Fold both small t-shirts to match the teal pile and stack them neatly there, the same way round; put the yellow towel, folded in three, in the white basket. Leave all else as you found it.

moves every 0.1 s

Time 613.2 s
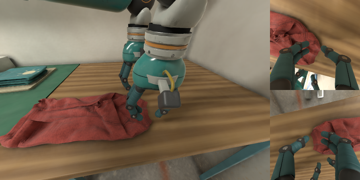C536 R510545288495600507400495500032t500475645i512524646m488524647e586475283 L503545319497600497590504543031t500525646i512477647m488476647e437478286 E500536

R505509502501497506500 L507509497497496505500
R505511502501497507500 L507511497496495505500
R505512502501497507500 L507512497496495506500
R504513501501496506500 L506513497496495506500
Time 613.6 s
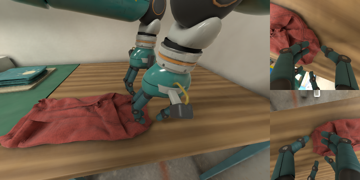C536 R512549289485599508401486495032t500475645i512524646m488524647e593478279 L505549317489599491586514548032t500525646i512477647m488476647e446480286 E500536

R503513501501496506500 L504513498496495505500
R501513500500497507500 L502513499496495505500
R501513500500498505500 L501513500497497504500
R501512500 L501513500
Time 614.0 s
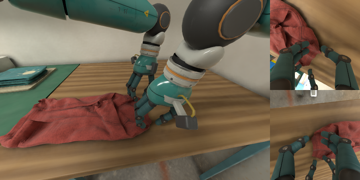C536 R512555289478597508403478491032t500475645i512524646m488524647e598483276 L506555317483598485582522552032t500525646i512477647m488476647e454483284 E500536

R500512500 L500511500500499501500
R499510500 L500510500
R500508500 L500508500500500500500
R500507500 L500507500
